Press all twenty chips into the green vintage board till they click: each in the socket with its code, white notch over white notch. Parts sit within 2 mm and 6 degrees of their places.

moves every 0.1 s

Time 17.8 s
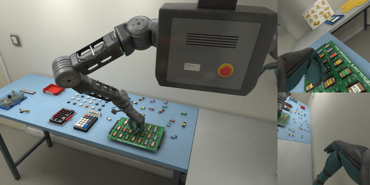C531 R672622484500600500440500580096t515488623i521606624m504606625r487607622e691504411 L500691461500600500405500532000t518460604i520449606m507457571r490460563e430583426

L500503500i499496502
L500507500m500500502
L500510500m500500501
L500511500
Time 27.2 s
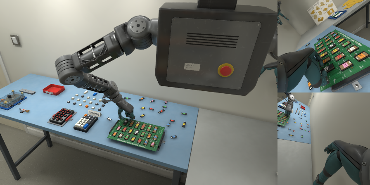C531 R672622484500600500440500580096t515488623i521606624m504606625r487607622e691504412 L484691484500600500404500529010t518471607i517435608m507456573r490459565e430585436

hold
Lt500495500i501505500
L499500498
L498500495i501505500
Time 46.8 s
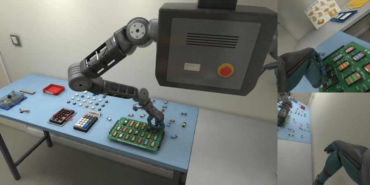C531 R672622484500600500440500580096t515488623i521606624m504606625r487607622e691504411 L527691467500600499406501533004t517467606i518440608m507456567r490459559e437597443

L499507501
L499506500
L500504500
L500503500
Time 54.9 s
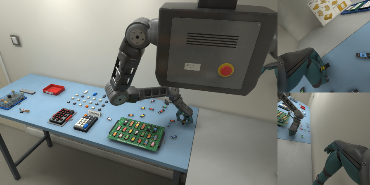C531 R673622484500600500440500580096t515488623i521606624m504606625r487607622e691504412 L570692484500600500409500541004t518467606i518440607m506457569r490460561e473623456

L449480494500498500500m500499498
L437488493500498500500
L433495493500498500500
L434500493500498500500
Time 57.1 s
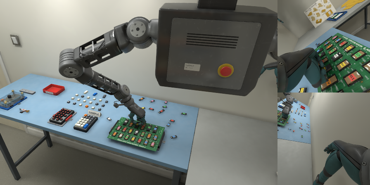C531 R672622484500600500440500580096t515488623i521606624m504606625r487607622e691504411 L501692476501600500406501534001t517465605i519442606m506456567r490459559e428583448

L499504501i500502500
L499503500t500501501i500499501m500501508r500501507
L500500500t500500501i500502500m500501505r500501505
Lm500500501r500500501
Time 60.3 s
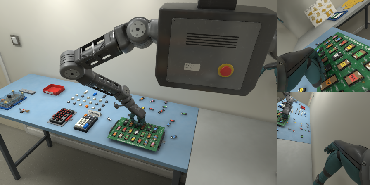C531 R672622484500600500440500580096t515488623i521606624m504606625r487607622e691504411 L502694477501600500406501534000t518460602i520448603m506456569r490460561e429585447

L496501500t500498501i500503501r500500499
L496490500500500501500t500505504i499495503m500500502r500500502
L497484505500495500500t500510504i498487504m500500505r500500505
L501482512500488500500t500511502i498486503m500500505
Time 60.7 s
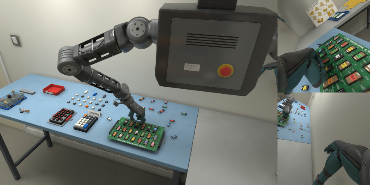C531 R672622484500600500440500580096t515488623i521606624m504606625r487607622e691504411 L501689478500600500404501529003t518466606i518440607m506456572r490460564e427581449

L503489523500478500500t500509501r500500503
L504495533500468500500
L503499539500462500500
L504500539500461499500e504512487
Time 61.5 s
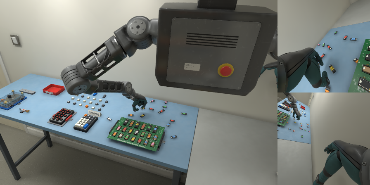C531 R672622484500600500440500580096t515488623i521606624m504606625r487607622e691504411 L504687509502600500428501431013t518473606i517434608m506456574r490460566e436594432

L502501540500458501500
L503500540500459501500
L503500540500459501500
L504500540500459501500e584541500
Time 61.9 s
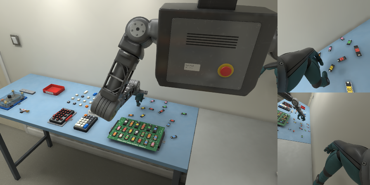C531 R672622484500600500440500580096t515488623i521606624m504606625r487607622e691504411 L504687526502600499479500402013t518473606i517434608m506456574r490460566e467618419

L505501539500459501500e565530518
L504500540500459501500e544521532
L503501541500459501500e530515543
L505503541500459501500e523511552
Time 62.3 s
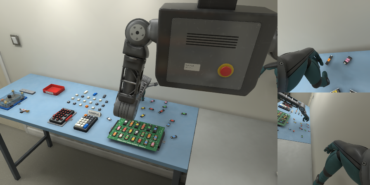C531 R672622484500600500440500580096t515488623i521606624m504606625r487607622e691504411 L506688543502600499538499407013t518473606i517434608m506456574r490460566e488628430

L504505537500463501500e516507553
L503506530501470501500e511503547
L501505520501479501500e506500535
L501504511500487500500e503499522
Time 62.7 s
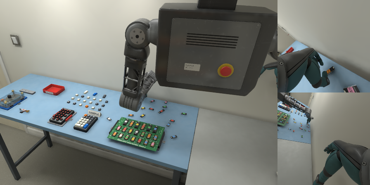C531 R672622485500600500440500580096t515488623i521606624m504606625r487607622e691504411 L507690554501600500571500430013t518473606i517434608m506456574r490460566e493629451

L501503505500494500500e501499512
L501501502500498500500
L500500500
hold
hold
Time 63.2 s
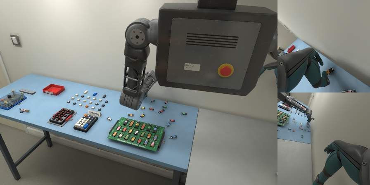C531 R672622484500600500440500580096t515488623i521606624m504606625r487607622e691504411 L507691555501600500573500431013t518473606i517434608m506456574r490460566e493629452

L500502500
L500510500e494499504
L499518500e489498508
L499519500e487497510
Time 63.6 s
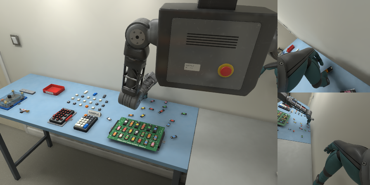C531 R672622484500600500440500580096t515488623i521606624m504606625r487607622e691504411 L507695555501600500573500431013t518473606i517434608m506456574r490460566e491629454

L499516499e488496510
L500512499e493497507
L500507500e498499504
hold
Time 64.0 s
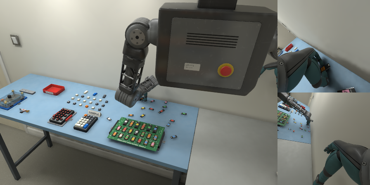C531 R672622484500600500440500580096t515488623i521606624m504606625r487607622e691504412 L507700555500600500573500431013t518473606i518434607m506456574r490460566e487628457

hold
Lt500495500i501504500
hold
Li500505500
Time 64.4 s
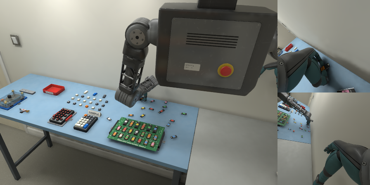C531 R672622484500600500440500580096t515488623i521606624m504606625r487607622e691504411 L507700555501600500573500431007t518469606i518437607m506456574r490460566e487628457

Li500504500
Lt500498500i500504500
Lt500498500
Lt500501499i500501499
Lt500500499i500502499m500500497r500500497
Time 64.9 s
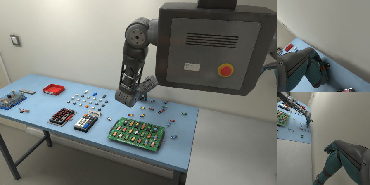C531 R672622484500600500440500580096t515488623i521606624m504606625r487607622e691504411 L507700555501600500573500431005t518468606i518440607m506456574r490460566e487628457

L500500499
L500495500t500497499i500503499m500500497r500500497
L500488500m500500497r500500497
L500482501m500500497
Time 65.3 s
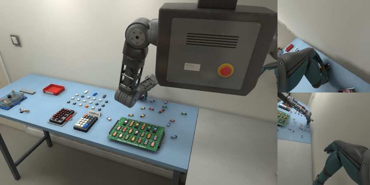C531 R672622484500600500440500580096t515488623i521606624m504606625r487607622e691504411 L507697555501600500573500431004t518468606i518440607m507456569r490460562e487628456

L499479499500499500500m500500497r500499497
L498479490500498500500m500500497
L496482479499497500500
L492488462499494500500
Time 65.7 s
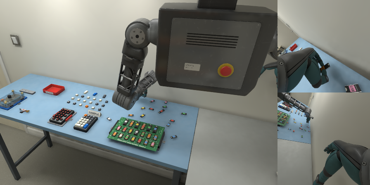C531 R672622484500600500440500580096t515488623i521606624m504606625r487607622e691504411 L506688549501600500575499434004t518467606i518440607m507456566r490459559e485628452

L489493450500492500500e487499458
L488498442500491500500e486496453
L487500442500491501500e488493453
L488500443500491500500e490490453
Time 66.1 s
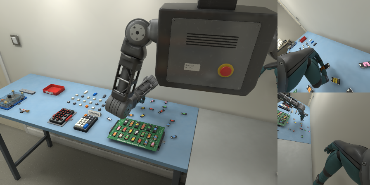C531 R672622484500600500440500580096t515488623i521606624m504606625r487607622e691504411 L501687525501600500583500444004t518467606i518440607m507456566r490459559e480626433

L488500443500491500500e492487453
L487500443499491500500e493484454
L488501443499491500500e494481455
L488503443500491500500e494478456
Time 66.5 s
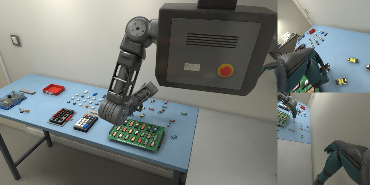C531 R672622484500600500440500580096t515488623i521606624m504606625r487607622e691504411 L496687500501600500590499456004t518467606i518440607m507456566r490459559e476620412

L488505444500491501500e495476459
L490506452500493501500
L492506463500494500500
L495504477
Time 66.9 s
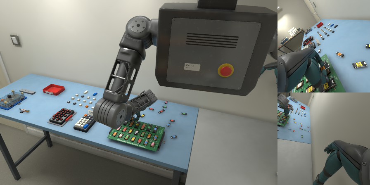C531 R672622484500600500440500580096t515488623i521606624m504606625r487607622e691504411 L492689482501600500594500465004t518467606i518440607m507456566r490459559e475610398

L497503487499498500500
L499502495
hold
L500500500
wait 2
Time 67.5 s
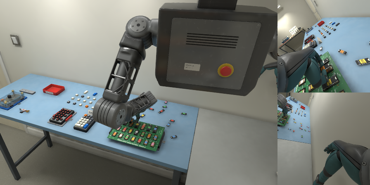C531 R672622484500600500440500580096t515488623i521606624m504606625r487607622e691504411 L491690479500600500594499466004t518467606i518440607m507456566r490459559e475609395

L500504500
L500507500
L501507499
L501505499
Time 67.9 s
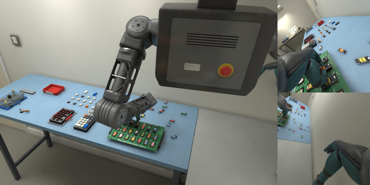C531 R672622484500600500440500580096t515488623i521606624m504606625r487607622e691504411 L491692479500600500594500466004t518467606i518440607m507456566r490459559e476609396

L500503500
L500502501
hold
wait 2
Lt500499500i500501500
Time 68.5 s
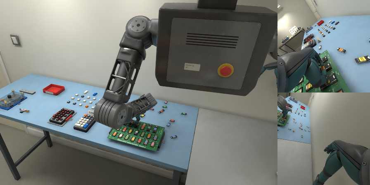C531 R672622484500600500440500580096t515488623i521606624m504606625r487607622e691504411 L491693479500600500594500466004t518467606i518440607m507456566r490459559e476610396

Lt500501500i500499500
Lt500504500i500497500
Li500496500
hold
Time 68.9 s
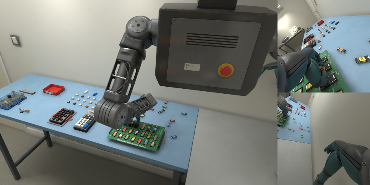C531 R672622484500600500440500580096t515488623i521606624m504606625r487607622e691504411 L492693479500600500594500466009t518471606i518437608m507456566r490459559e476610396

L500499500
L500495500
L500492500m500500502r500500502
L500494500m500500505r500501504
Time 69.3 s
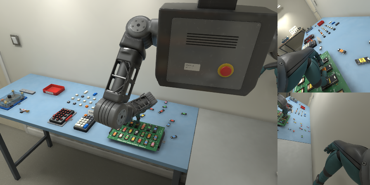C531 R672622484500600500440500580096t515488623i521606624m504606625r487607622e691504411 L492691479500600500594499466010t518471606i518436608m507456567r490459560e476609396

Lm500500506r500501505
Lm500500505r500501504
Lm500500503r500500503
Lt500495500i500505500m500500502
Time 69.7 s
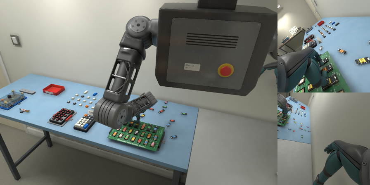C531 R672622484500600500440500580096t515488623i521606624m504606625r487607622e691504411 L492691479500600500594499466010t518471606i518436608m507456573r490460565e476609395

hold
Li500505500
Lt500498500i501505500
Lt500498500
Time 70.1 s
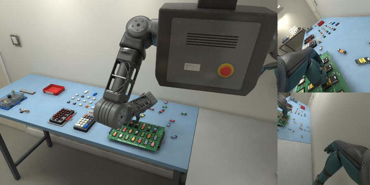C531 R672622484500600500440500580096t515488623i521606624m504606625r487607622e691504411 L492691479500600500594499466001t518466606i519443608m507456574r490460566e476609395

hold
Lt500497500i500501500
Lt500497500
Lt500501500i500501500
Lt500498498i501504498m500500499r500500499
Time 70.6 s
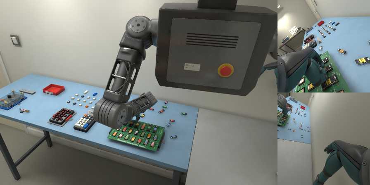C531 R672622484500600500440500580096t515488623i521606624m504606625r487607622e691504411 L492691479500600500594499466000t518464606i519445608m507456574r490460566e476609395

Lt500500499i500502499m499500500r500501500
Lt500495498i500504498m500500498r500500498
L501501500t500499501i499497501m500500501r500500501
L501502500
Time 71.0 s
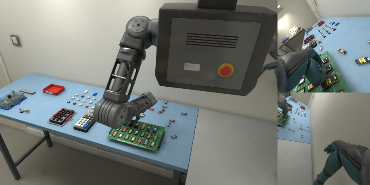C531 R672622484500600500440500580096t515488623i521606624m504606625r487607622e691504411 L492691479500600500594500466000t518461605i519447607m506456573r490460565e476609395

L500503500
L500507499e497501503
L500510499
L500510500
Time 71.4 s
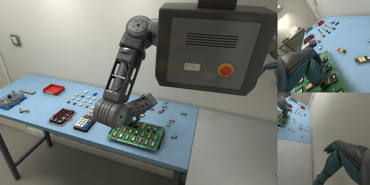C531 R672622484500600500440500580096t515488623i521606624m504606625r487607622e691504411 L492693479500600500594500466000t518462605i519445606m506456574r490460566e475609396

L501512500t500501501
Lt500497500i500502501m500500499r500500499
Lt501493498i501505499m500500497r500500497
L501510499t501490497i501508498
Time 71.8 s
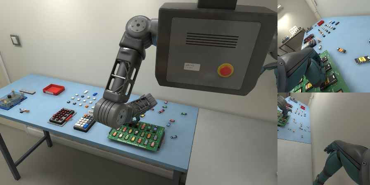C531 R672622484500600500440500580096t515488623i521606624m504606625r487607622e691504412 L491693480500600500594500467000t517461603i519446604m507456573r490460565e476610396

Lm500500497r500500497
L503507499m500500498r500500498
L503497499t501499501i500501501m500500499r500500499
L504487498499501500500t501507504i499493503m500500502r500500502
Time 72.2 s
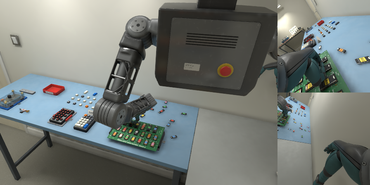C531 R672622484500600500440500580096t515488623i521606624m504606625r487607622e691504411 L491693480501600500594500466000t517459604i519447605m507456570r490460562e475610396

L510482496500504499500t500513503i498487503m500501503r500500504
L519483493500509498500t499513502i498488502m500501503
L535491487499515498500t499508501i499493501m500500502e493493496
L548497482498520498500e494496499
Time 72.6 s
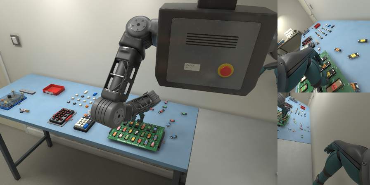C531 R672622484500600500440500580096t515488623i521606624m504606625r487607622e691504411 L500687476502600499589498455011t517472606i517435607m507457574r490460566e474607394

L554499480499522498500t500501500e498499500
L555500480499523498500e501502501
L555500480499523499500e504504503
L555501480500523500500e507506504
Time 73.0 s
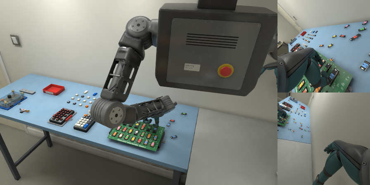C531 R672622484500600500440500580096t515488623i521606624m504606625r487607622e691504411 L523686468503600497570495428012t517472606i518434607m507457574r490460566e474607394

L555503480501523500500e510508505
L553506480502522501500e512511507
L546507483502519501500
L536508487502515500500
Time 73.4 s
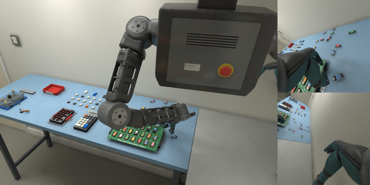C531 R672622484500600500440500580096t515488623i521606624m504606625r487607622e691504411 L545688460500600498544498410012t517472606i518434607m507457574r490460566e479611397

L523506492501509500500e505507508
L512504495501505500500e500506509
L505502499e498504506
hold
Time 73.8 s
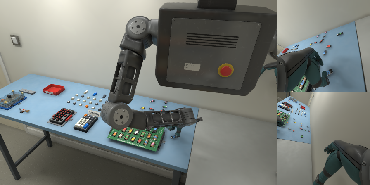C531 R672622484500600500440500580096t515488623i521606624m504606625r487607622e691504411 L552690458500600500535500406012t517472606i518434607m507457574r490460566e480614399

hold
L500500500
hold
hold
L499510500
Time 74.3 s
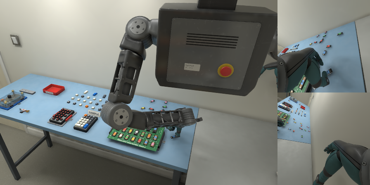C531 R672622484500600500440500580096t515488623i521606624m504606625r487607622e691504411 L552690458501600500535500406012t517472606i518434607m507457574r490460566e480614400

L499519500500501500500
L500521501
L500517500
L500511500
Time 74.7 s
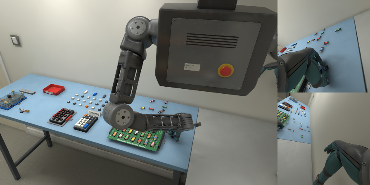C531 R672622484500600500440500580096t515488623i521606624m504606625r487607622e691504411 L552698458500600500534500406012t517472606i518434607m507457574r490460566e481615401

L500506500
hold
L500501500
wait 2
Lt500495500i500504500
hold
